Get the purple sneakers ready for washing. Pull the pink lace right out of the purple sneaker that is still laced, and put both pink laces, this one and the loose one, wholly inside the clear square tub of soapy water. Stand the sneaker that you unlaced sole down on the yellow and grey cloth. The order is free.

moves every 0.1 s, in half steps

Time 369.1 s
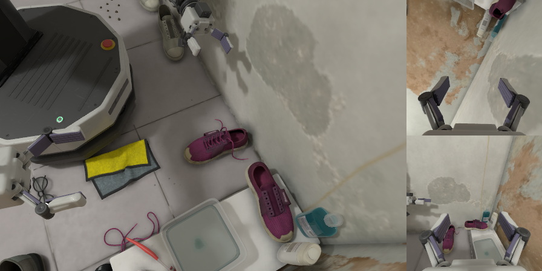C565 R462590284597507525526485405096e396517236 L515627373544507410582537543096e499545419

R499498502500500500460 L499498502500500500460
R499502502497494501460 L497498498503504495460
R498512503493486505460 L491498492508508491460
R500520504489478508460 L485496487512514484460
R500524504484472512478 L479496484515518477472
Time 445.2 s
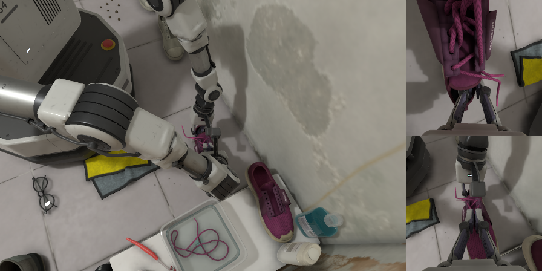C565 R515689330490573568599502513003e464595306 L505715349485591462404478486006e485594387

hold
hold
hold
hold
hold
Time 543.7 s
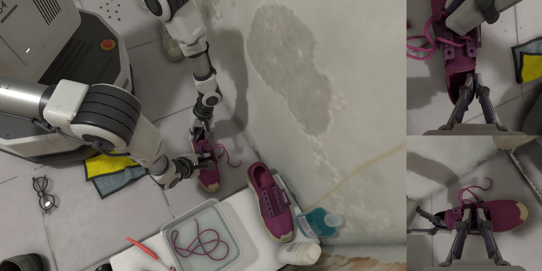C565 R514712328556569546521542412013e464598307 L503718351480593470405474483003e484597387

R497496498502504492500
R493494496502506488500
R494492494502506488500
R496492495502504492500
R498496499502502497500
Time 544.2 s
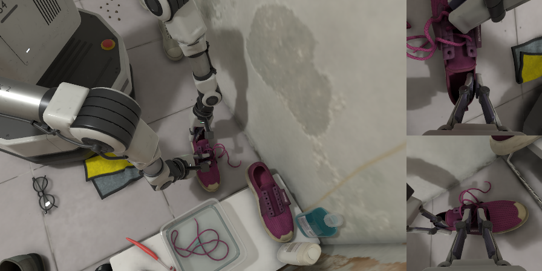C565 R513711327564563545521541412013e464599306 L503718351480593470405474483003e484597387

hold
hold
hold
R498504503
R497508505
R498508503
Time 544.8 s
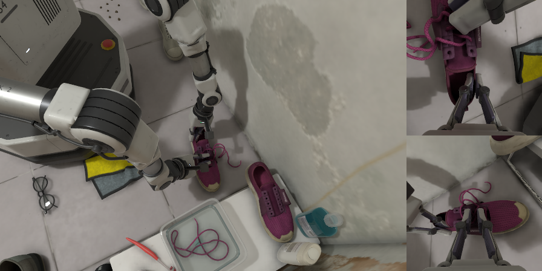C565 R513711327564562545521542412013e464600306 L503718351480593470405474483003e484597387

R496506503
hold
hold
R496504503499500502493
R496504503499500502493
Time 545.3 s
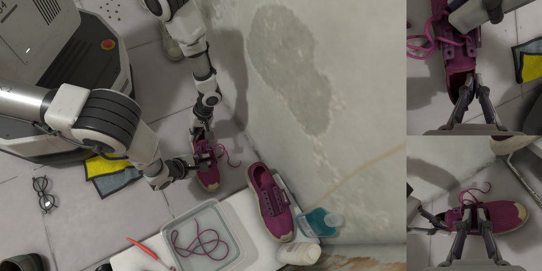C565 R513712327565562544521541411008e464600306 L503718351480593470405474483003e484597387

R495504504500500500494
R495502504500498500495
hold
hold
hold
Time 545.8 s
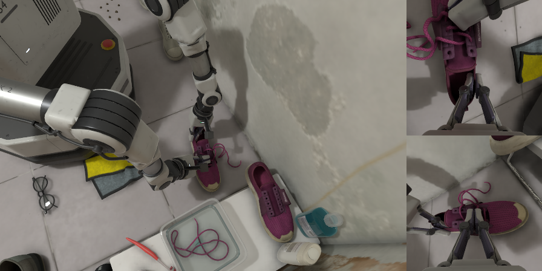C565 R513712327565562544522541411002e464600306 L503718351480593470405474483003e485597387

hold
hold
hold
hold
R502494501
R507486499
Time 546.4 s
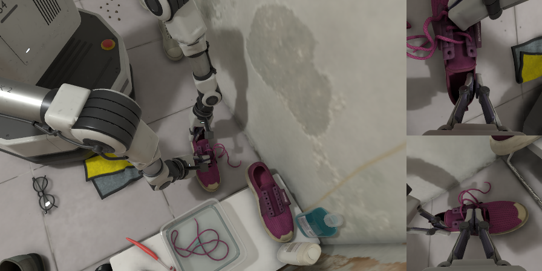C565 R513711327565562544522541411002e464600306 L503718351480593470405474483003e485597387

hold
R503492499
hold
hold
hold
R512494500
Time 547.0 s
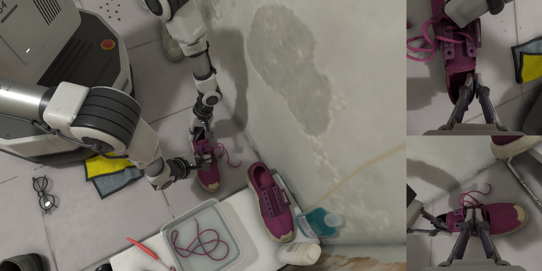C565 R514710327564562545522541412002e464599306 L503718351480593470405474483003e485597387

R522492501
R529494502
R526496503500502500500
R517496503
hold
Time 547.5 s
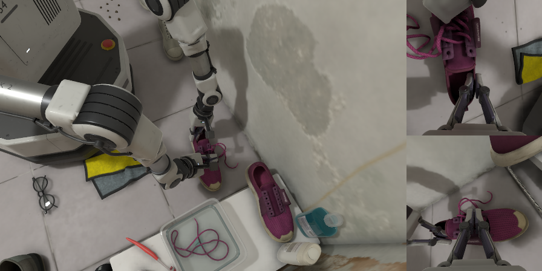C565 R520709328564563545521541411002e465599308 L503718351480593469405474482004e485597387

hold
hold
hold
hold
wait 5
R503498499501500498518
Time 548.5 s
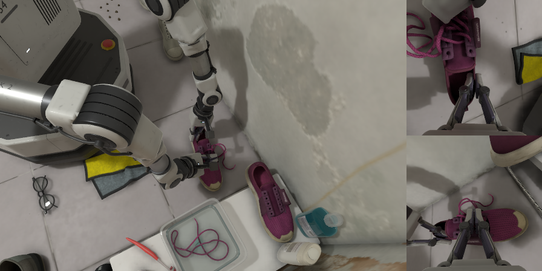C565 R520709328564563545521541411005e465599308 L503718351480593469405474482004e485597387

hold
hold
R498498499
hold
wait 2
R486492497500502496500
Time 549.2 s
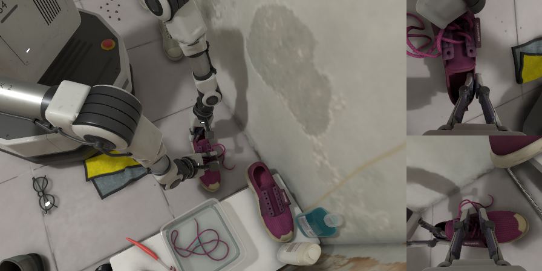C565 R520709327564562545521542412020e464599308 L503718351480593470405474483004e485597387

R473484494501506489500
R465482492503506486500
R463486493504506484500
R464492494503506486500
R471496498501504489500
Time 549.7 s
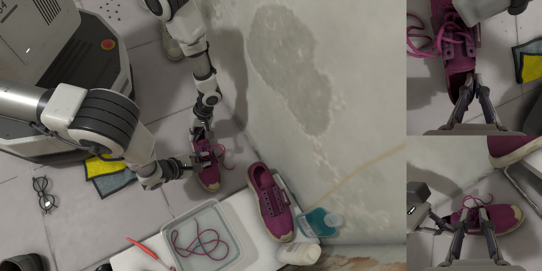C565 R512706326573553542521541411020e464598305 L503718351480593470405474483004e485597387

R485496498501502494500
R494498499
hold
hold
hold
R502508505
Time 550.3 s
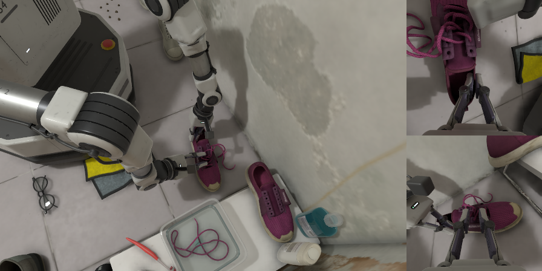C565 R510706325575551542522541411020e464599304 L503718351480593470405474483004e485597387

R501518510
R500524512
R501522510
R502512505
hold
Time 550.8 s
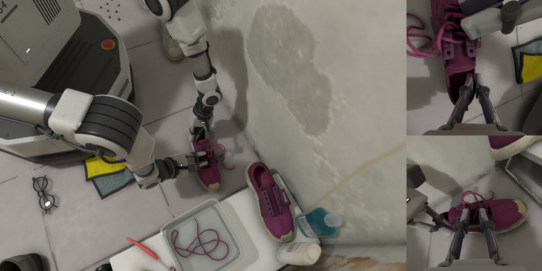C565 R510711327575551542522541412020e464604306 L503718351480593470405474483004e485597387

R499500502
hold
hold
R499500502500500500490
R499500502500500500490
R500500500500500500491
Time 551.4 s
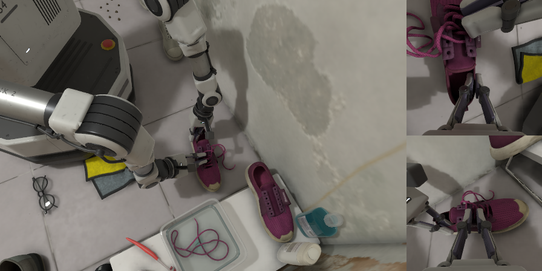C565 R510711328575551542522542412010e464604306 L503718351480593470405474482004e484597387

R501500498499500502495
R501502498499500502495
R500500500
hold
hold
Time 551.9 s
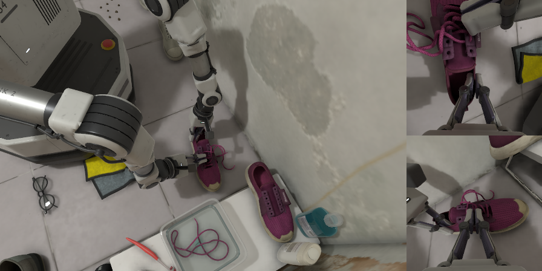C565 R510711328575551542522542412003e464604306 L503718351480593470405474483004e484597387

R500500500500500500490
hold
hold
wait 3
R506492497
R513486493
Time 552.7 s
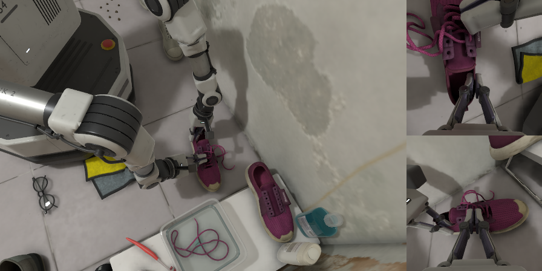C565 R510710328575551543522542412003e464604306 L503718351480593470405474483004e485597387

R516482493
R515482494
hold
R504494497
hold
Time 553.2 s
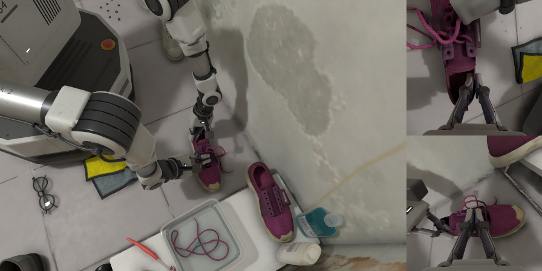C565 R513708326575551542522542412003e464601306 L503718351480593470405474483004e485597387

R500498500
hold
hold
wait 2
R510496499
R522494498
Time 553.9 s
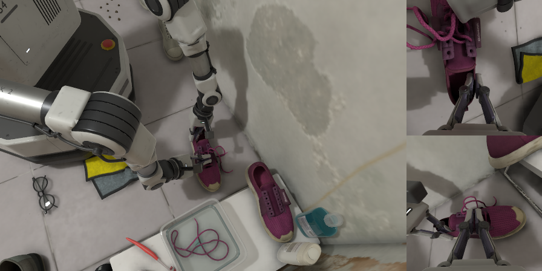C565 R515707326575551543522542412003e464601306 L503718351480593470405474483004e485597387

R525494500
R523494499498502499500
hold
R505494498
hold
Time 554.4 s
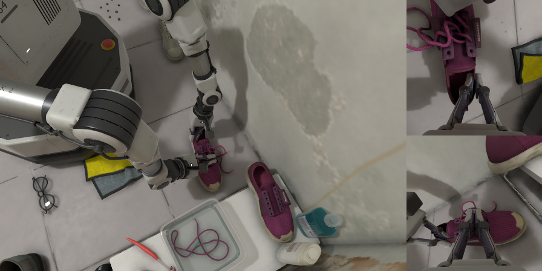C565 R518707326575552542521541411003e464601307 L503718351480593469405474482004e485597387

hold
hold
R503496499501500498517
hold
hold
R497500501
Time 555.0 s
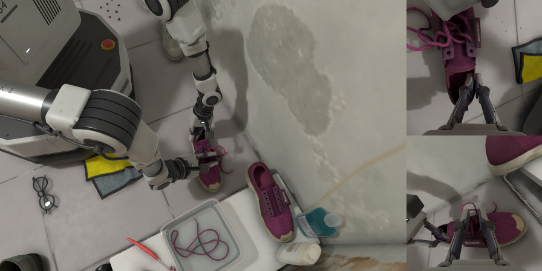C565 R519706326575551542521542412020e464601306 L503718351480593470405474483004e485597387

hold
hold
hold
R480488495
R464478491
R457482492
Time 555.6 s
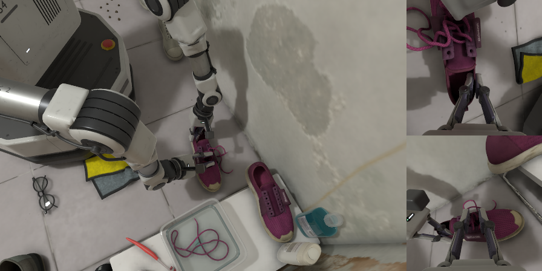C565 R515704325575551542521541411020e464598305 L503718351480593470405474483004e485597387

R460492494
R474500497
hold
hold
R499498502
hold
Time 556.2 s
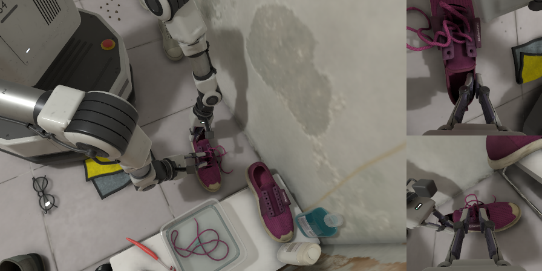C565 R509704324575551542521542412020e463597303 L503718351480593470405474483004e485597387

R501502503500500500496
R505512507
R505520512
R507522513
R508520511
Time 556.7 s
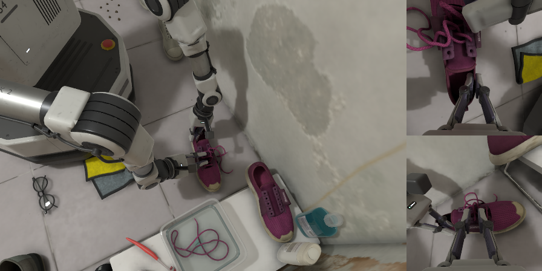C565 R511708327575551542521542412016e464601305 L503718351480593470405474483004e485597387

R508522511
R504516509
hold
hold
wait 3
R498502503499498502492
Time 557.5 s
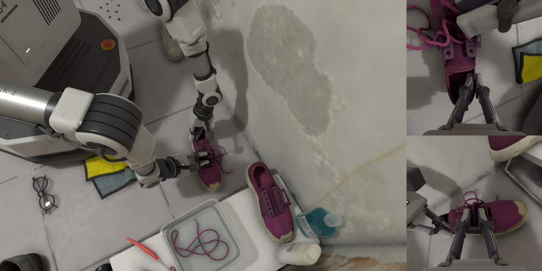C565 R512710328575551542521541411016e464604307 L503718351480593470405474482004e485597387

R498502503499498502492
R498502503502500501492
R500502504502500501495
hold
hold
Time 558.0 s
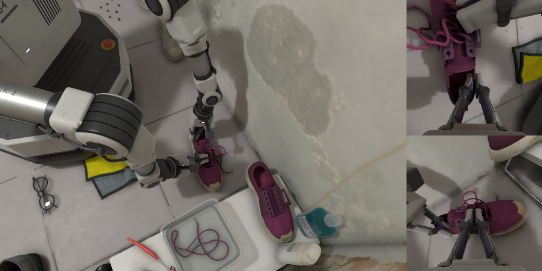C565 R512711328575551541521541411003e464604307 L503718351480593470405474482004e485597387

hold
hold
R503490499
R506480497
R511474492
R509474492
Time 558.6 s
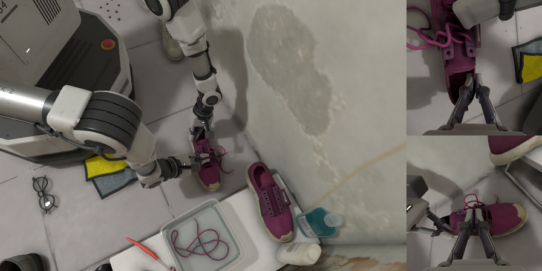C565 R513708327575551542521542412003e464601306 L503718351480593470405474483004e485597387

R506482494
hold
hold
R514486496
R525476493
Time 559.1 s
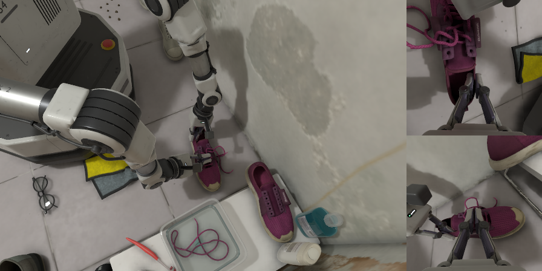C565 R514705326575551542521542412003e464599306 L503718351480593470405474483004e484597387

R529470493
R529472493
R519478495
hold
hold
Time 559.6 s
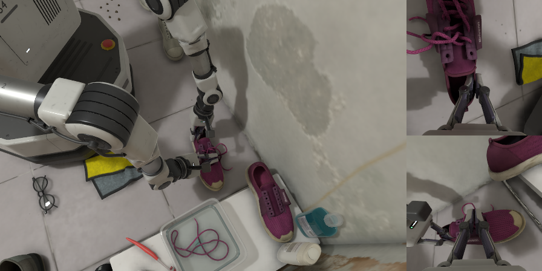C565 R519701325574553542521542412003e464595306 L504717351481593468405475482004e485596387

hold
hold
hold
R495504502
R488512505
R488512505
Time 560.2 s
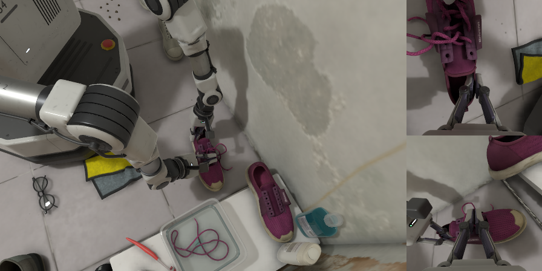C565 R518702325575551542521542412003e464596306 L504717350481593469405475483003e485596387

R494506503
R497502501
hold
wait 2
R499500502500500500523
hold
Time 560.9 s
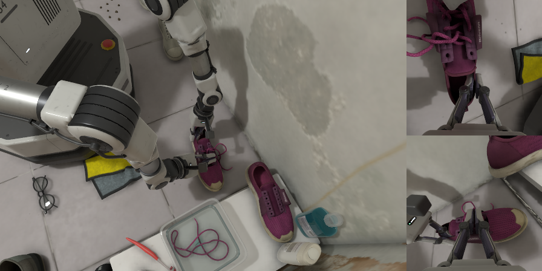C565 R518703326575551542521542412004e464597306 L504717350481593469405475483003e485596387

hold
hold
hold
hold
hold
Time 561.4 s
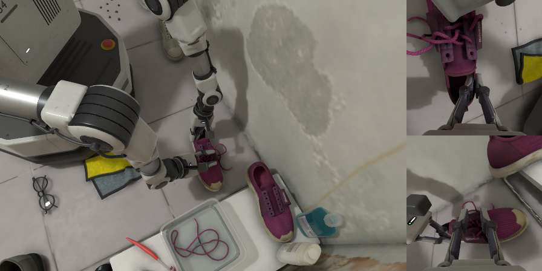C565 R517703326575551542521542412026e464597306 L504717350481593469405475483003e484596387

R482494495
R465488489
R461488487
R469490490
R481494494
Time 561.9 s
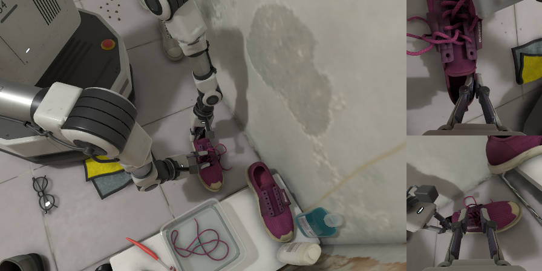C565 R511701324575551542521542412026e463595303 L504717350481593469405475483003e484596387

hold
hold
hold
R500500500500500500529
hold
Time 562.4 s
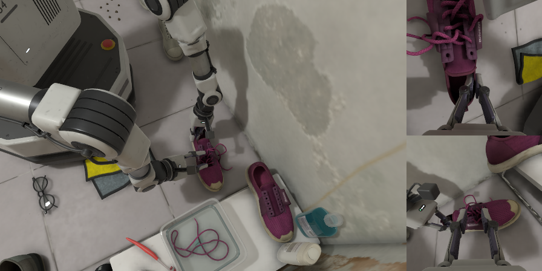C565 R510701323575551542521542412039e463594302 L504717350481593469405475483003e484596387

hold
hold
hold
hold
R496508503491496500466
R493518505485492498500
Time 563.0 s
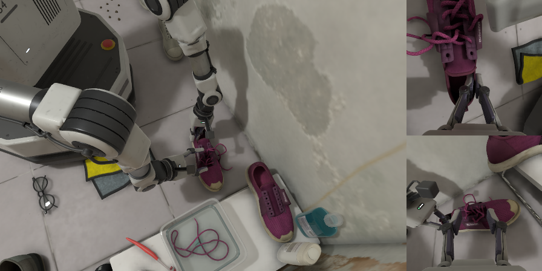C565 R509702324574553542523538411046e463595303 L504717350481593469405475483003e484596387

R493524505487492499500
R496526507491494500500
R500526509
R500526509
R500516504
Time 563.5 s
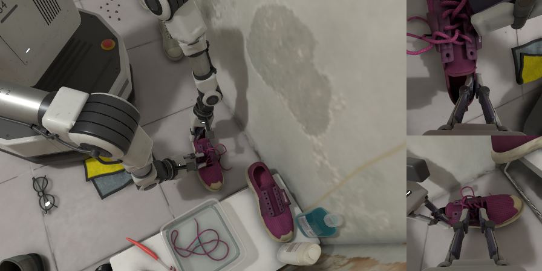C565 R509709325573554541526533410021e464600304 L504717351481593470405475483003e484596387

hold
hold
hold
R499500502500500500490
R499500502500500500490
R499500502500500500490
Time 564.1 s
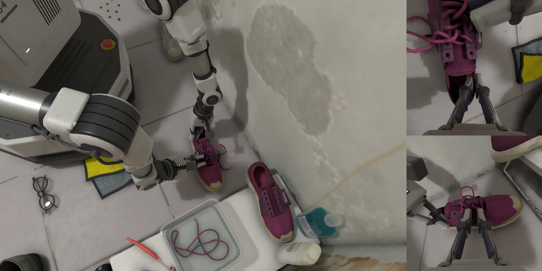C565 R508709325573554541526533409011e464601304 L504717351480593470405475483003e485596387

R501498503500500500495
hold
hold
hold
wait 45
R504484500
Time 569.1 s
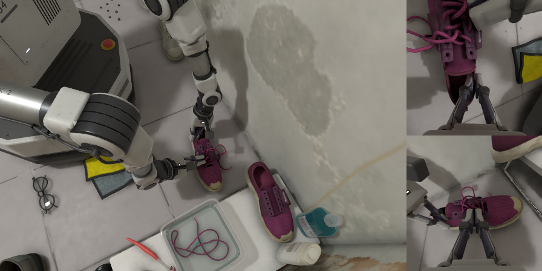C565 R509709326573554541526533409004e464601305 L503718351480593470405475483003e484596387

R511470501
R513462501
R512466502
R508478502
hold
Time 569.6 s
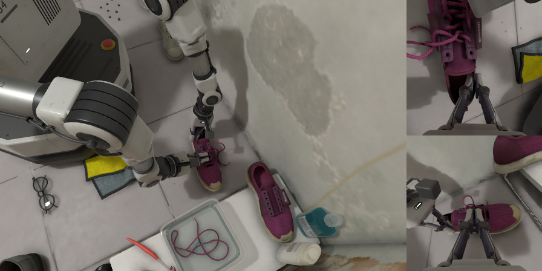C565 R511702326573554541526533409004e464594306 L503718351480593470405475483003e484596387

R500498500
hold
hold
R513488501
R525478500
R532472500
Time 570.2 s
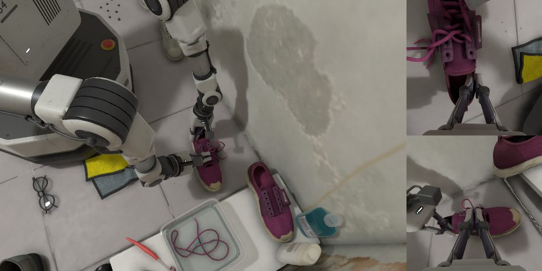C565 R514700326573554541526533409004e464592307 L503718351480593470405475483003e484596387

R528476500
R518484501
R507490499
hold
hold
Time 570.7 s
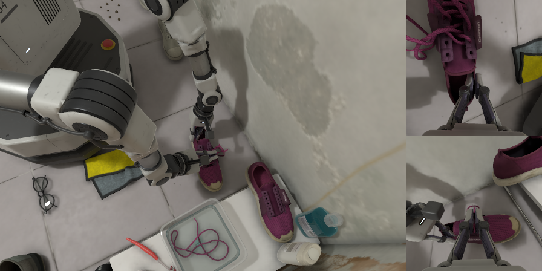C565 R518696326573554541526533409004e464589308 L503718351480593470405475483003e484596387

hold
hold
hold
hold
hold
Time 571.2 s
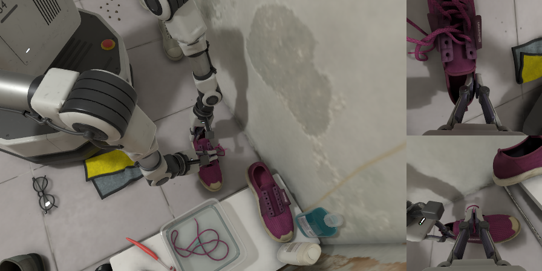C565 R518696326573554541526533409004e464589308 L503718351480593470405475483003e484596387

hold
hold
hold
hold
hold
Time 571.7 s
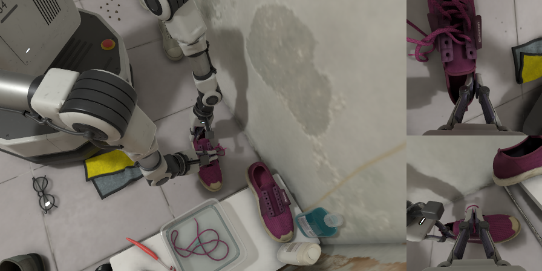C565 R518696326573554541526533409004e464589308 L503718351480593470405474483003e484596387

hold
hold
hold
hold
hold
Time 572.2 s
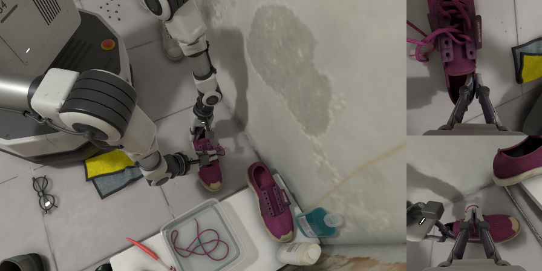C565 R518696326573554541526533409004e464589308 L503718351480593470405474483003e484596387

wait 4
R505492498
R510484499
R509486500
hold
hold
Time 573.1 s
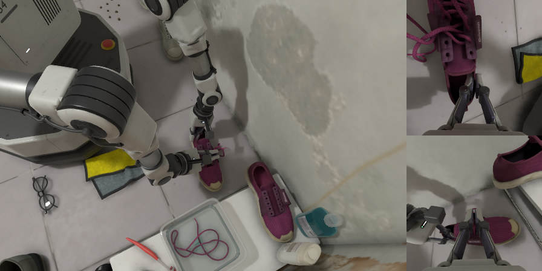C565 R519695326573555541526533409004e464588308 L503718351480593470405474483003e484596387

hold
hold
hold
hold
R500498500
